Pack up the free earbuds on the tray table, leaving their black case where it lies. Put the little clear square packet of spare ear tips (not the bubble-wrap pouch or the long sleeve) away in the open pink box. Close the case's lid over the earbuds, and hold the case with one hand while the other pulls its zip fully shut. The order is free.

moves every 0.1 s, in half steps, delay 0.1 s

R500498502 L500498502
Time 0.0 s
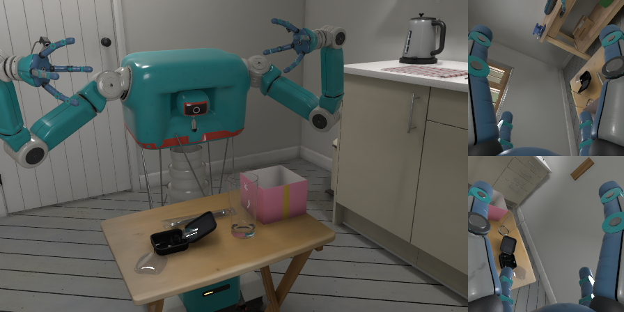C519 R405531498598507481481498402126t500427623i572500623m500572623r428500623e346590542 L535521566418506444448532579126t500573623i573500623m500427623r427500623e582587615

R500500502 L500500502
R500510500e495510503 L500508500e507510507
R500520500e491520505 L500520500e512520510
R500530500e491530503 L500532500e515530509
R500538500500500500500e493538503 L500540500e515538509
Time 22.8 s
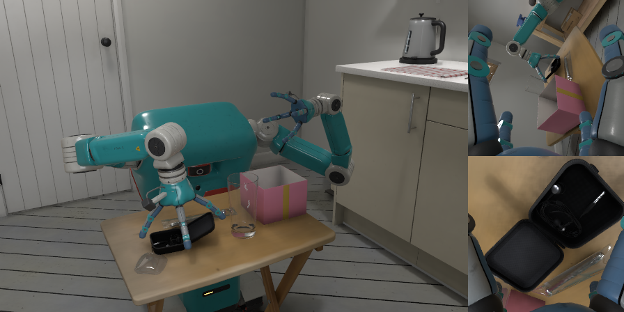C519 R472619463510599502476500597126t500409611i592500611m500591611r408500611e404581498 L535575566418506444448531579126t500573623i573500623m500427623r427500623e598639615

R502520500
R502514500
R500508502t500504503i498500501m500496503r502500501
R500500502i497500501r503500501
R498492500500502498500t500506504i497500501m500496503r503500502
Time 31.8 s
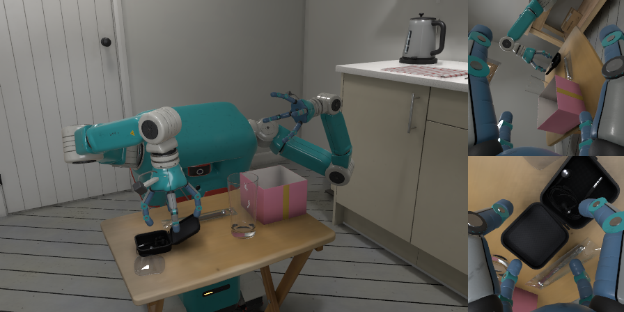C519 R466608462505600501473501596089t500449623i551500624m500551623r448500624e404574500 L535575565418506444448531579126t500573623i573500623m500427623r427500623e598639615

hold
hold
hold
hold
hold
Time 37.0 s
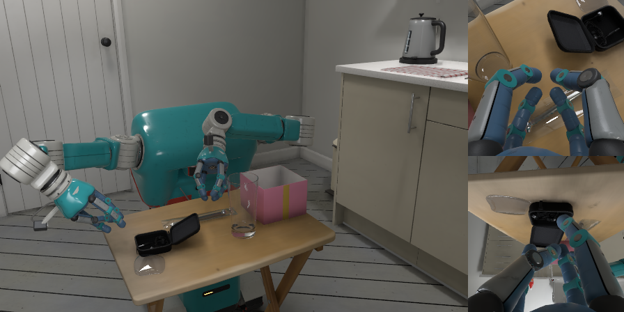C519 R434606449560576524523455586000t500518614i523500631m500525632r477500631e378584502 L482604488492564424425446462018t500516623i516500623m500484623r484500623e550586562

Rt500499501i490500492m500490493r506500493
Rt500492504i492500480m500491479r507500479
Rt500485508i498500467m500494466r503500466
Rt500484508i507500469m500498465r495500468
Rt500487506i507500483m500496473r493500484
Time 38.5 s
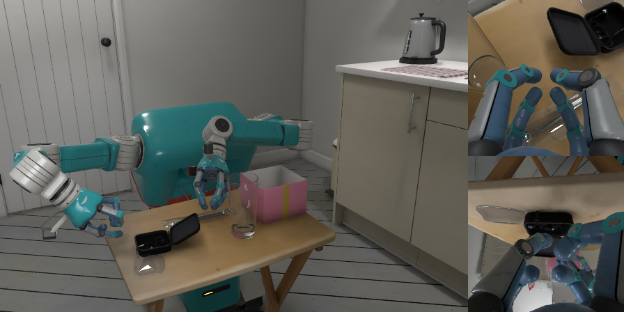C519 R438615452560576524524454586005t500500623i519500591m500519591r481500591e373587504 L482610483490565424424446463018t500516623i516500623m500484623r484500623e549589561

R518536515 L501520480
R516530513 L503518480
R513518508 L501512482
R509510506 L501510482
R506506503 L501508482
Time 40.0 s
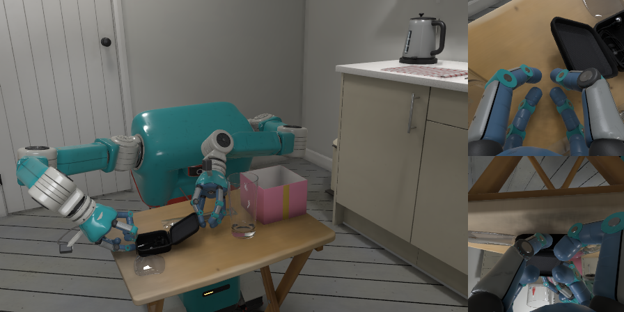C519 R442623455560576524524454586006t500500623i519500591m500519591r481500591e372589504 L481614474489564424424446465018t500516623i516500623m500484623r484500623e544593559

R500496502 L490482498498504500500
L490482498498502500500
L490482498498502500500
L488484498498504502500
L488484496
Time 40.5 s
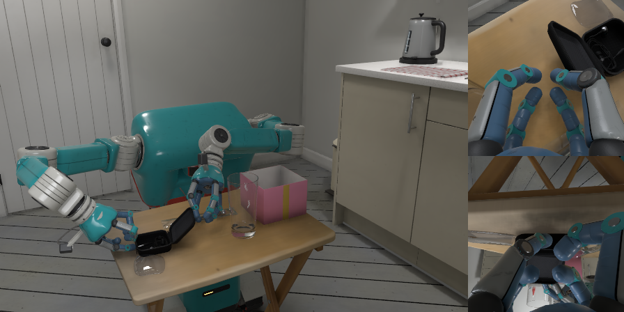C519 R442623455560576524524454586006t500500623i519500591m500519591r481500591e372589504 L478610473486563423423445469018t500516623i516500623m500484623r484500623e542591559

L488484496498502500500
L486486498498504500500
L486488498
L490490498498502500500
L494492499
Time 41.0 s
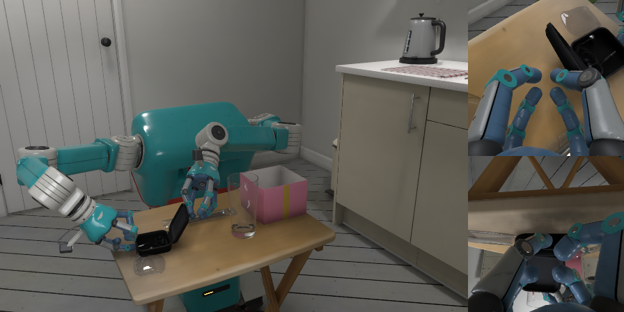C519 R442623455560576524524454586006t500500623i519500591m500519591r481500591e372589504 L475607472484562423422444471018t500516623i516500623m500484623r484500623e539590559

L496494499
hold
hold
hold
hold
Le503484505
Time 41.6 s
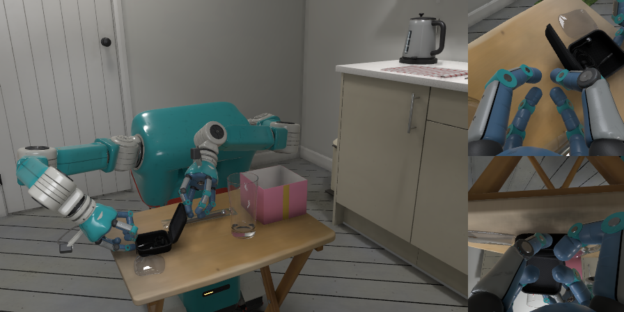C519 R442623455560576524524454586006t500500623i519500591m500519591r481500591e372589504 L475607472484561423422444472018t500516623i516500623m500484623r484500623e538590559

Le505466509
Le502460511
L502496502e500462510
R502496502 L500494502500502502500e503478507
R506498503 L500494502498504502500
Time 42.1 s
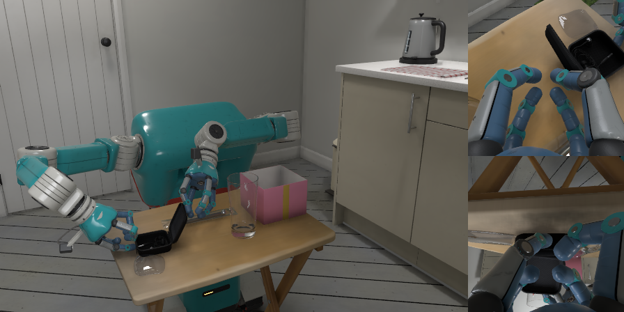C519 R443623456560576524524454586006t500500623i519500591m500519591r481500591e372589504 L475607472484561422422444472018t500516623i516500623m500484623r484500623e539581561

R510498504 L498494500498506500500
R511494506 L496488499498508500500
R513494508 L494490499498510500500
R515498507 L494490499498510502500
R515498507 L483468495498510502500
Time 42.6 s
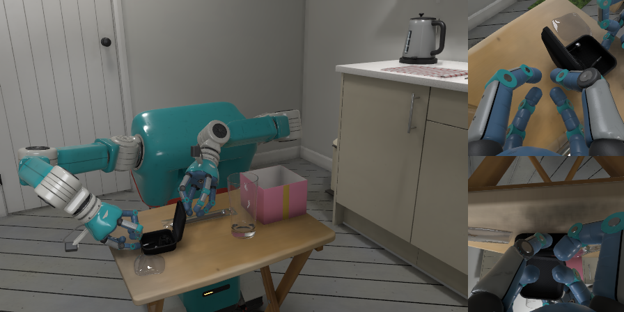C519 R446623457560576524524454586006t500500623i519500591m500519591r481500591e372589504 L474605471477560423420443479018t500516623i516500623m500484623r484500623e540581561

R515496507 L471448489498512500500
R515496509 L481468495498512500500
R515498509 L504506503498510502500
R515498507 L513528504498508502500
R513496506 L506530503498506500500
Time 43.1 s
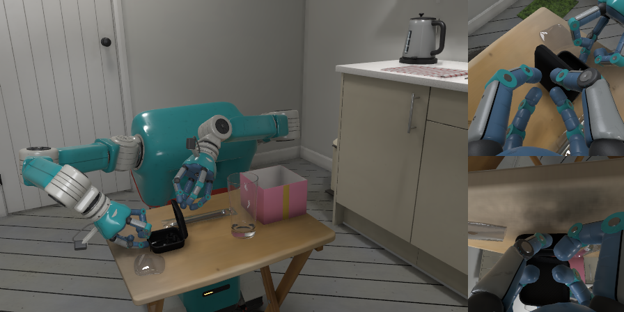C519 R450623458560576524524454586006t500500623i519500591m500519591r481500591e373590503 L471603470470558425419442488018t500516623i516500623m500484623r484500623e540582560

R509494506 L494516499498504500500
L484500497
L480492497498502502500
L483492495498504502500
L485498495
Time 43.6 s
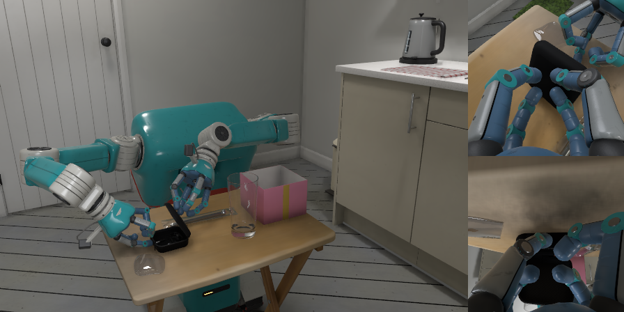C519 R451623459560576524524454586006t500500623i519500591m500519591r481500591e374590503 L468604469467557425419442492018t500516623i516500623m500484623r484500623e538584560

R498498500 L485500495e482496499
L487500496498502500500e486490502
L488502498e489490502
L490504498e490496500
L494502499e492494501
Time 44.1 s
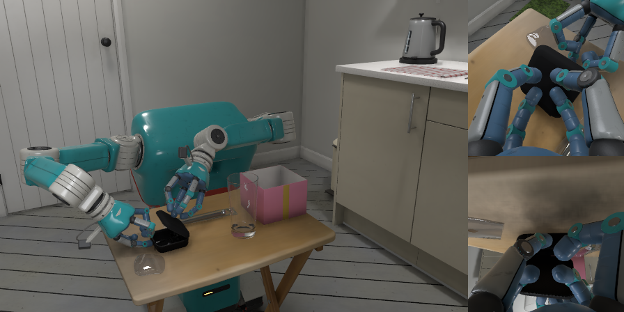C519 R451623459560576524524454586006t500500623i519500591m500519591r481500591e374590503 L464606468466556425419442493018t500516623i516500623m500484623r484500623e534582560

hold
R500496502 L498496502
hold
hold
R498494500498498500500 L499496504t500501500i501500500m500499500r499500500
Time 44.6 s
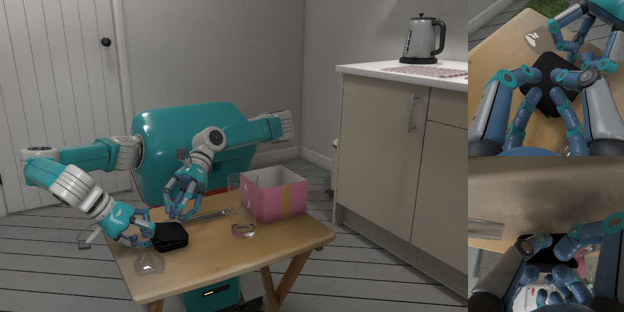C519 R451623459560576524524454586006t500500623i519500591m500519591r481500591e374589503 L464606468466556425419442493018t500516623i516500623m500484623r484500623e533582560

R496494499498496500500 L499498508500496500500t500503500i503500500m500497500r497500500
R492492497500490500500 L498500514500492500500
R491490492500486500500 L495502517502490498500t500504500i504500500m500496500r496500500
R494490489500488500500 L492502521504488499500t500504500i504500500m500496500r496500500
R496492487500492500500 L492504523502488498500
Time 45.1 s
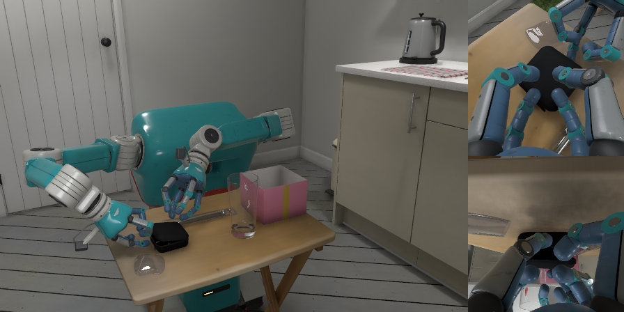C519 R450621457558576529516454588006t500500623i519500591m500519591r481500591e378590501 L463607472473558423420442485028t500521623i520500623m500480623r480500623e533579561

R499494492 L496500513t500501500e494476509
L499496504500498500500e492470511
Re502494500 Le488464514
L500498502e486466514
R500494498 L497498506500498500500t500502500i502500500m500498500r498500500e486472512
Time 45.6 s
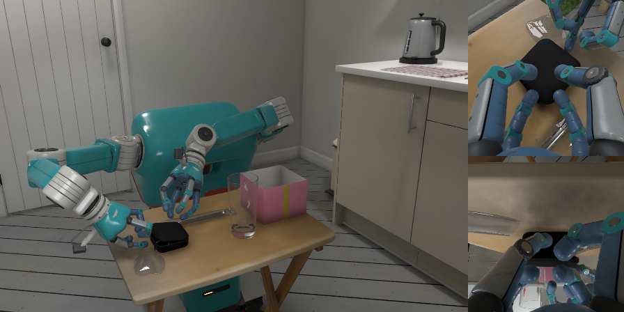C519 R450621456557576530515454588006t500500623i519500591m500519591r481500591e379589501 L463607473474558422420442484029t500522623i521500623m500479623r479500623e530571563

R504496490 L496506512502494500500e487484506
R507494485 L496514512502492498500i502500500m500498500r498500500
R509494485 L497524508
R509492485 L498526502
R507494485 L499526496
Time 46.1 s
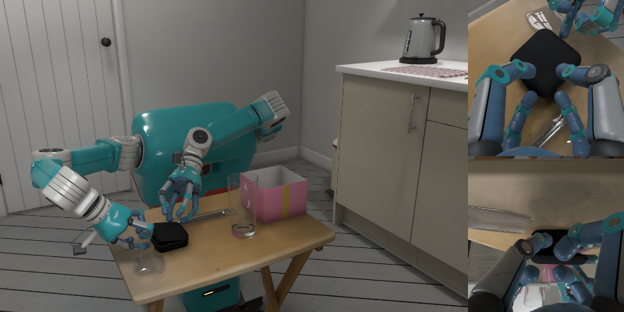C519 R451620452557576530515454588006t500500623i519500591m500519591r481500591e385590499 L462613474478559422420443480033t500523623i524500623m500476623r476500623e528570564

R504494488 L497522495
R503494492 L496520497
R503496496 L498518500
L500518500
L502520502
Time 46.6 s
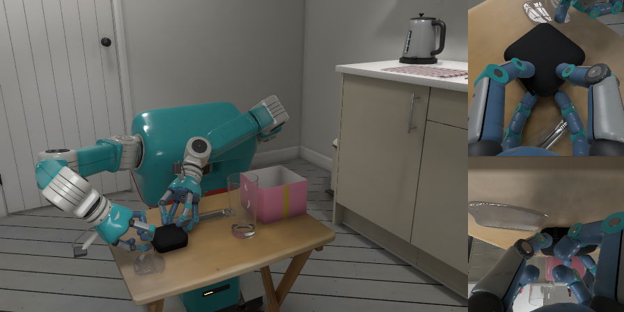C519 R452620450557576530515454588006t500500623i519500591m500519591r481500591e388590498 L462617473478558421420443480034t500524623i526500623m500476623r476500623e527573563

L502522502i497500500
Lt500498499i496500499m500503499r502500499
L502520498t500494498i489500497m500507498r507500498
L502518498
hold
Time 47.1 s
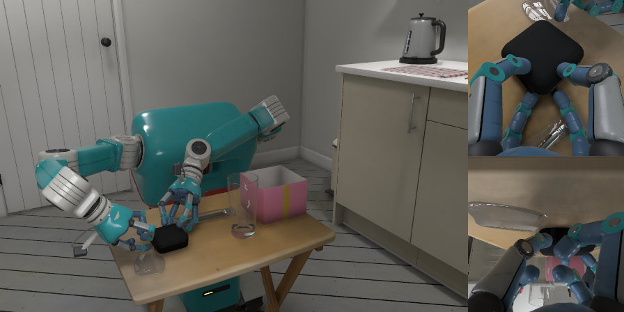C519 R452620450557576530515454588006t500500623i519500591m500519591r481500591e388590498 L462618474478557421420443482033t500525623i531500624m500478623r481500622e527573563

Lm500505498
hold
hold
hold
hold
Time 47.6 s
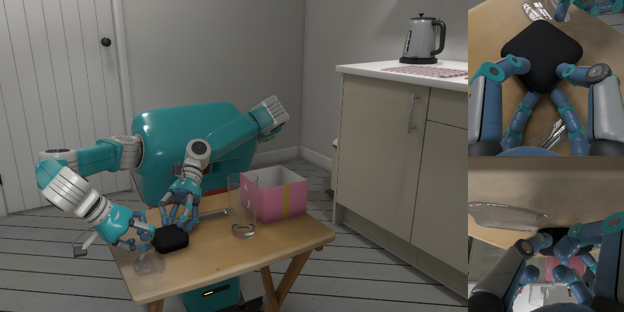C519 R452620450557576530515454588006t500500623i519500591m500519591r481500591e388590498 L462618473478557421420443482031t500524623i531500624m500479622r483500621e527573563

R500498498
hold
hold
hold
R502498498500498500500
R506500499500496500500
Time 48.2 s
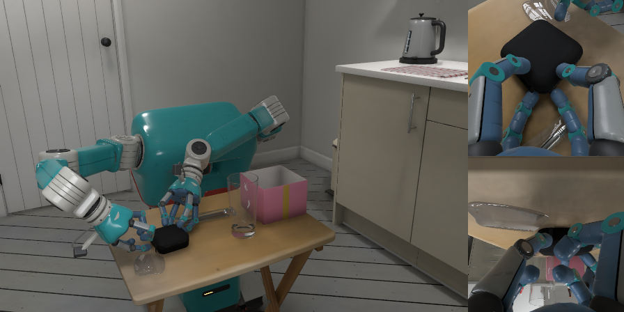C519 R452620450557576530515454588006t500500623i519500591m500519591r481500591e389590497 L462618473478557421420443481031t500524623i531500624m500479622r483500621e527573563

R512502500500494500500
R516504499500492500500
R518504501500494500500
R513506504498496500500
R505506509
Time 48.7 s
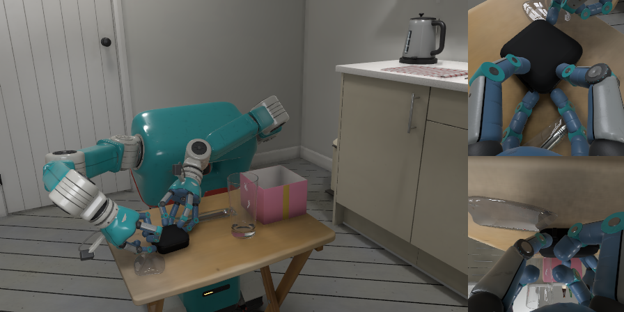C519 R456621450556576533510454588006t500500623i519500591m500519591r481500591e393591496 L462618473478557421420443481030t500523623i531500624m500480622r483500621e527573563

R498504514500498500500
R491502515
R493502517
R493500519
R493500519t500504498
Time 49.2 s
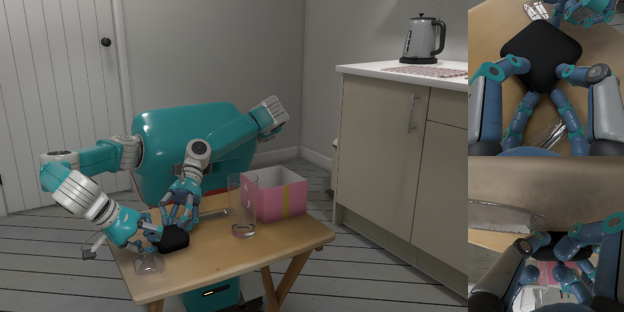C519 R455623453555577533509455589008t500497624i519500591m500519591r481500591e387591498 L462618473478557421420443481030t500523623i531500624m500480622r483500621e527573563

R493500517
R493500517t500505498
R493500519t500505497e476492510
R493500519
R495498517
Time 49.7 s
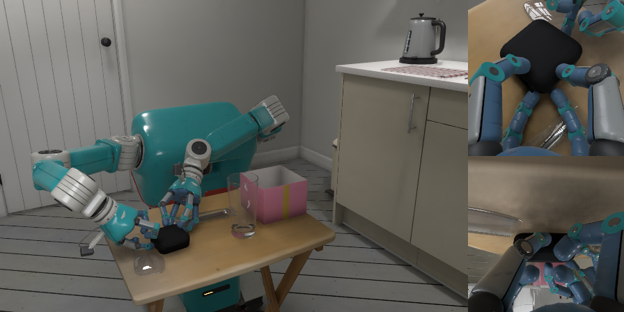C519 R452623458555577533509455589007t500499624i519500591m500519591r481500591e381590500 L462618474478557421420443481030t500523623i531500624m500480621r483500621e527573563

R495500515t500505497
R498500514
hold
R501498506
hold
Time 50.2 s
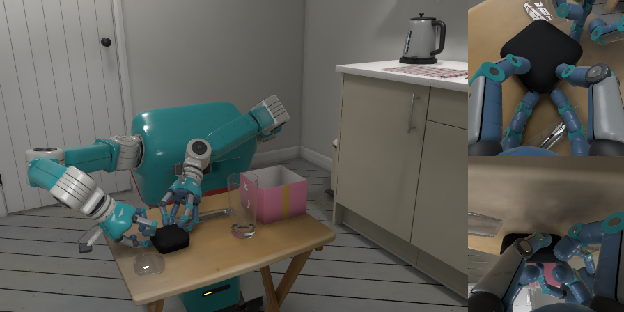C519 R451623460555577533509455589007t500499624i519500591m500519591r481500591e378590501 L462618474478557421420443481030t500523622i531500624m500480622r483500621e528573563

R502496502t500506497
R502494500
R501488496
R499482492
R494468485
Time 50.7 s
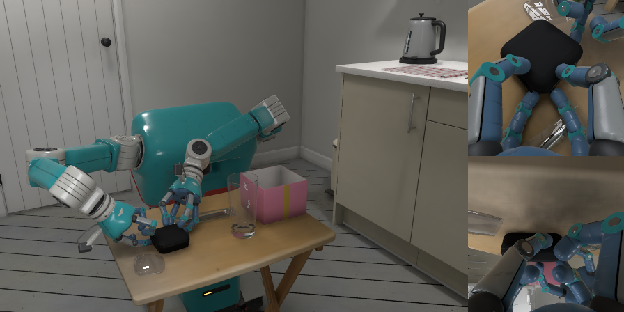C519 R450621459555577533509455589003t500502622i519500591m500519591r481500591e379589501 L462618474478557421420443481030t500523622i531500624m500480622r483500621e528573563

R489454480
R489450478t500497501
R489454480t500496502
R492466485t500496502
R493480491
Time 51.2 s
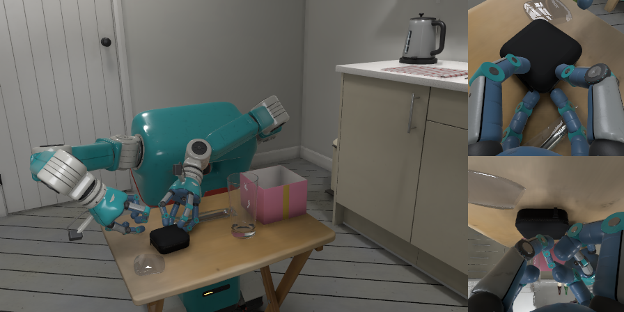C519 R448610454555576533509455589004t500501622i519500591m500519591r481500591e386586499 L462618473478557421420443481029t500523622i531500624m500480621r483500621e527573563

R497490495
hold
hold
hold
hold
hold
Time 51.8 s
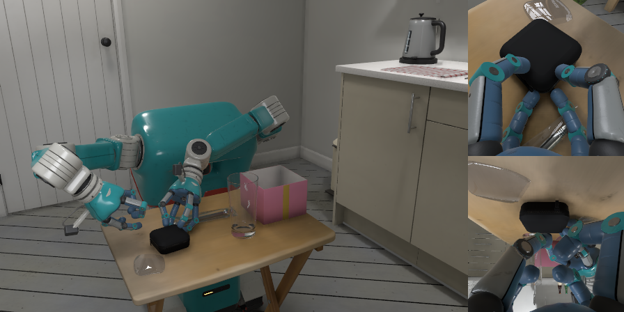C519 R448609453555577533509455589006t500500623i519500591m500519591r481500591e387586499 L462618473478557421420443481028t500522622i531500624m500481621r483500621e527573563

hold
R500500498
hold
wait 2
R493496503 L500514502
R489490504 L499510504i488500497
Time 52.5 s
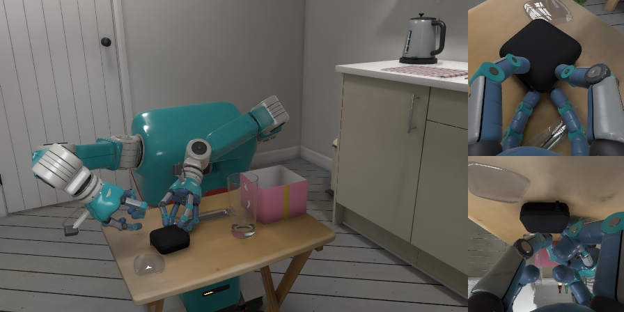C519 R448609453555577533509455589006t500500623i519500591m500519591r481500591e387586499 L462618473478557421420443481028t500522622i531500624m500481621r483500621e527573563

R480480509 L499502504t500498499i489500497m500501500r498500500
R474472512 L501492506t500502500i492500498m500496501r494500501
R467466515 L502480511t500505501i495500499m500492502r491500502
R469468515e478484513 L502472512t500506502i499500500m500491502r491500502
R478476513e484488510 L503460519t500504501i502500500
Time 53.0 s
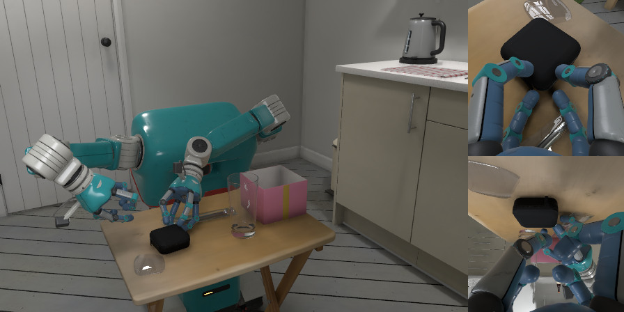C519 R441603456555577533509455589006t500500623i519500591m500519591r481500591e381583501 L462616475478559422420443480035t500525623i526500623m500477622r477500622e529570564

R487486508e493490503 L508452526
R493494503e498498502 L511444534
L512432538
L510432540
L510440536
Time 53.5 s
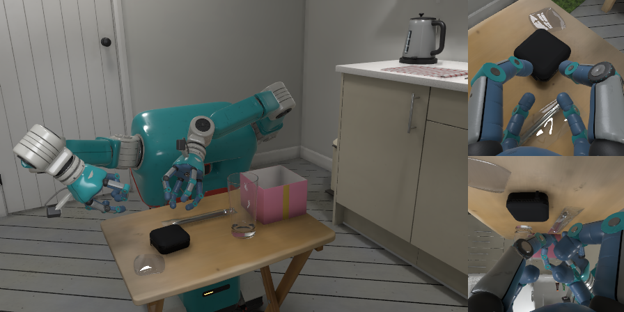C519 R439600457555577533509455589006t500500623i519500591m500519591r481500591e380582502 L465601483478558422420443480042t500528623i528500623m500472623r473500623e535560570

L506456527
L503474517e506482513
L501488508e503490509
Le502498502
L500498500
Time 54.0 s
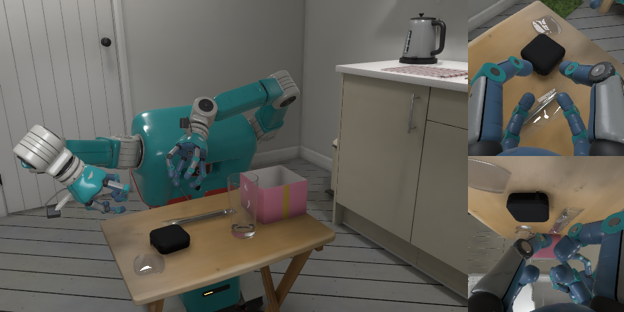C519 R439600457555577533509455589006t500500623i519500591m500519591r481500591e380582502 L466593488478559422420443480042t500528623i528500623m500472623r473500623e537555573

hold
hold
hold
R500496502
R499496504
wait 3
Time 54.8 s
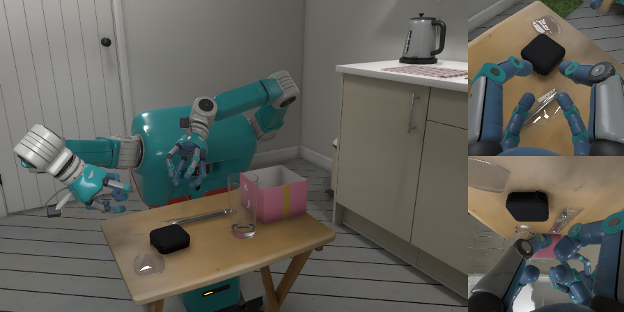C519 R439600457555577533509455589006t500500623i519500591m500519591r481500591e380582502 L466593488478559422420443480042t500528623i528500623m500472623r473500623e537555573

hold
hold
hold
hold
hold
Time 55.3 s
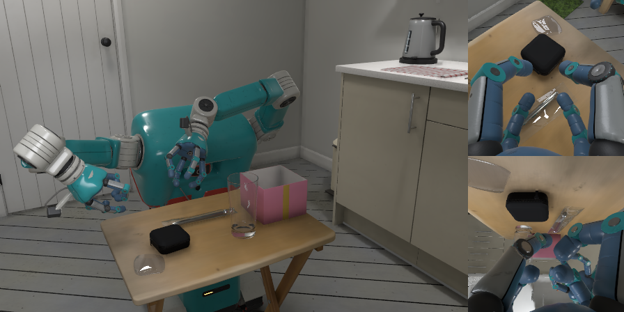C519 R439600457555577533509455589006t500500623i519500591m500519591r481500591e380582502 L466593488478559422420443480042t500528623i528500623m500472623r473500623e537555573

hold
hold
hold
hold
hold
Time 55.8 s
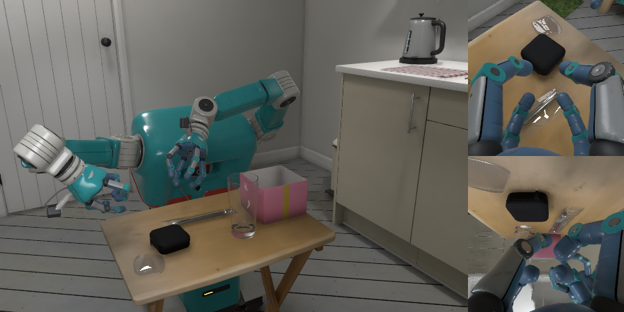C519 R439600457555577533509455589006t500500623i519500591m500519591r481500591e380582502 L466593488478559422420443480042t500528623i528500623m500472623r473500623e537555573

done
